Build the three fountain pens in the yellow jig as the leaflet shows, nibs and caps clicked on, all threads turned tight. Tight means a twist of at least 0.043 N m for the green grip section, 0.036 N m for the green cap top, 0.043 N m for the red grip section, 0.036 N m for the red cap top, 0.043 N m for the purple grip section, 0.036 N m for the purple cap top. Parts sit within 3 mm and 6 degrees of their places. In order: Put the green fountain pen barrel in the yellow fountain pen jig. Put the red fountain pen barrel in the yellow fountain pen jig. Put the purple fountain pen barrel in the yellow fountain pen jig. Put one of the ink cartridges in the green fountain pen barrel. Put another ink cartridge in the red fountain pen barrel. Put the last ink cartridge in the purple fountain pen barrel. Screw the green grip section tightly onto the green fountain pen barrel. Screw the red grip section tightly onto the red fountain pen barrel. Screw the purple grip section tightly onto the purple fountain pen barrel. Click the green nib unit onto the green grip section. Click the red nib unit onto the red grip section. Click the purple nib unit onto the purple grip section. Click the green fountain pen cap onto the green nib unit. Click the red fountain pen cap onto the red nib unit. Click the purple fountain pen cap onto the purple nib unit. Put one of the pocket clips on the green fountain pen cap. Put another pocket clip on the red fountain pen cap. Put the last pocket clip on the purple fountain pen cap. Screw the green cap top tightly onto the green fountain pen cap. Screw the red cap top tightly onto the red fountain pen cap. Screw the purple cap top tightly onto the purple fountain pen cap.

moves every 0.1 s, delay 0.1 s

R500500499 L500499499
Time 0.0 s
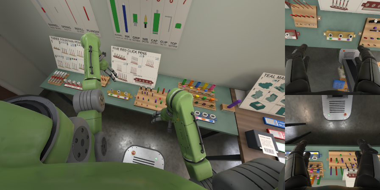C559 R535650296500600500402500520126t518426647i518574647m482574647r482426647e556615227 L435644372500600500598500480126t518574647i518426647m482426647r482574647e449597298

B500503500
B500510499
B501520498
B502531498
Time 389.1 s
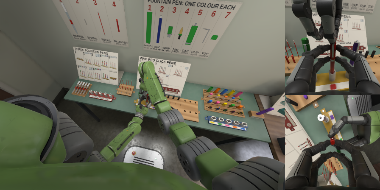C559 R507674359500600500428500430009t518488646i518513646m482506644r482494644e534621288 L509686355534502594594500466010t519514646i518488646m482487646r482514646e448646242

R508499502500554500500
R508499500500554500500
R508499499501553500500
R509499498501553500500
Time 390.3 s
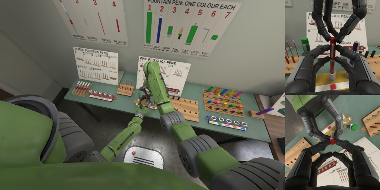C559 R513674359500600500428500569013t518486647i518515646m482508644r482492644e536624287 L509686355534502594594500466010t519514646i518488646m482487646r482514646e448646242

R493499503500448500500i500504500m500508501r500492501
R492499501500446500500t500497500i500502500m500508502r500492502
R492499499500446500500r500494502
R492499498500446500500m500503501
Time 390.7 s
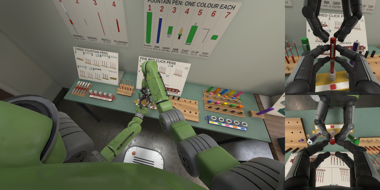C559 R510674360500600500401500511021t518481646i518519646m482515645r482485645e535622288 L509686355534502594594500466010t519514646i518488646m482487646r482514646e448646242

R492499496500446500500
R493499495500447501500m500502500r500499500
R494500493500446501500
R495500492500446500500
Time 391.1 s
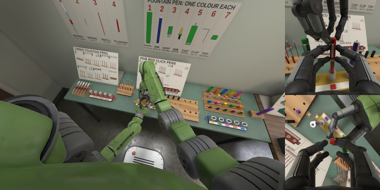C559 R506674359500600499429500429022t518481647i518519646m482519646r482482646e533621287 L509686355534502594594500466010t519514646i518488646m482487646r482514646e448646242

R497499491500446500500
R499499491500446500500
R500499491500446500500
R502499491500447500500
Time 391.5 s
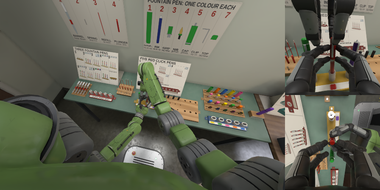C559 R505674356500600500502500400022t518481647i518519646m482519646r482481646e533621284 L509686355534502594594500466010t519514646i518488646m482487646r482514646e448646242

R503500491500446500500
R505500491500446500500
R506499493500447500500
R507499494500447500500
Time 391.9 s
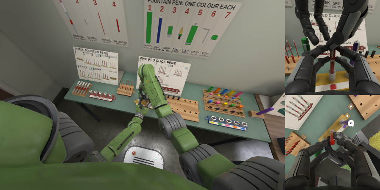C559 R507674352500600500573500431022t518481647i518519646m482519646r482481646e535621281 L509686355534502594594500466010t519514646i518488646m482487646r482514646e448646242

R508500495500446500500
R509500497500446500500
R509499499500447500500
R509499500500446500500 Li500511495m500508497r500491497
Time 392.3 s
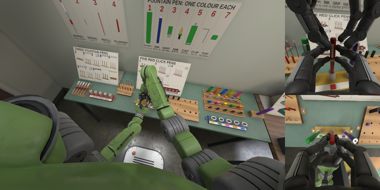C559 R509674351500600500600500494022t518481647i518519646m482519646r482481646e536620279 L509686355534502594594500466010t519514646i518488646m482487646r482514646e448646242

R508499502500446500500
R507499503500450500500
R504499502500467500500 Li500509496
R502500500500486500500
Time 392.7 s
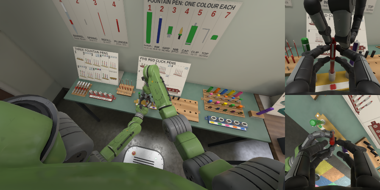C559 R513673352500600500571500570022t518481647i518519646m482519646r482481646e538617280 L509686355534502594594500466010t519514646i518488646m482487646r482514646e448646242

R501499499500496500500
hold
R500499499
hold
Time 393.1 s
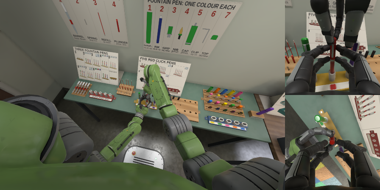C559 R513673353500600500566500575022t518481647i518519646m482519646r482481646e538617280 L509686355534502594594500466010t519514646i518488646m482487646r482514646e448646242

Rt500503500i500498500m500498500r500502500
R500500498500501500500t500505500i500496500m500496500r500504500
R500500498500502500500t500505500r500504500
Rt500505500i500496500m500496500r500505500
Rt500505500i500496500m500496500r500505500
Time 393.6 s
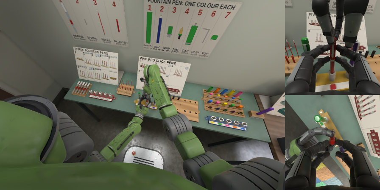C559 R513674352500600500567500574013t518486647i518516646m482516646r482485646e538617280 L509686355534502594594500466010t519514646i518488646m482487646r482514646e448646242

Rt501500499i500496500m500496500r500504500
R500499499500504500500t501499499i500501500m500496500r500503500
R498499497500522500500t500505498i500496498m500497499r500503498
R495499495500542500500t500510497i500491496m500493497r500508496
